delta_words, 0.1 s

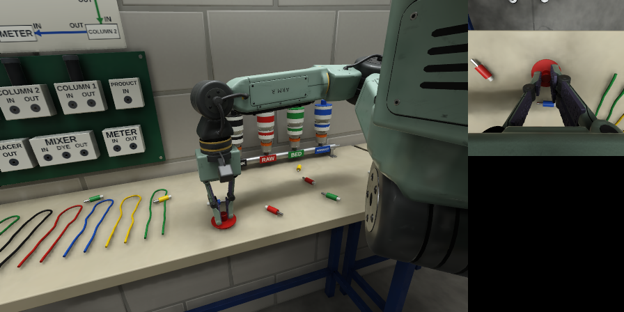R -44 286 409, 0 100 0, -97 0 -26, 16. Base. Camera 316, -2 35 93, 100 7 0

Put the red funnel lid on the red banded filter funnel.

R right 1 up 6 away 1 close 6 B500500500
